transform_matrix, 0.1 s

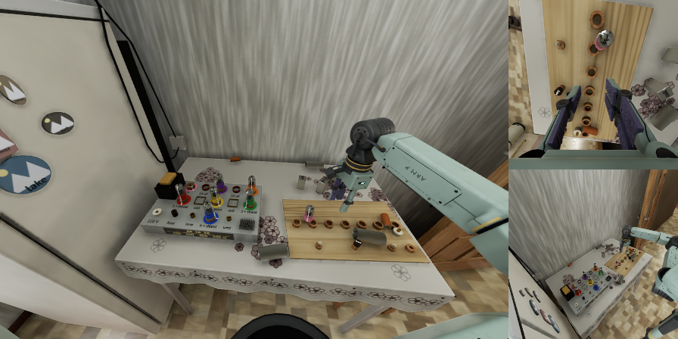R 691 -109 135, 0 0 -100, 91 41 0, 41. Base. Head 20 38. Camera 237 30 564, 74 27 -62, 34 -94 0
matrix: -0.413 0.911 0.003 0.691 0.911 0.413 -0.005 -0.109 -0.005 0.001 -1.000 0.135; gripper: 0.041
base: 0.000 0.000 0.000
head: 0.350 0.663

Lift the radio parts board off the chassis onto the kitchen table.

matrix: -0.547 0.837 -0.003 0.687 0.837 0.547 -0.001 -0.089 0.001 -0.003 -1.000 0.141
